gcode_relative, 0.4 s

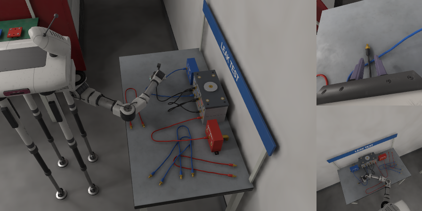R 771 204 58, -2 65 -76, 100 4 1, 29. Base. Camera 556 -1363 1621, 9 64 -76, 99 -16 -2

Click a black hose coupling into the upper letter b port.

G91 G1 X-0.2 Y7.9 Z-5.4 A0.0 B0.0 C1.0 S29.0
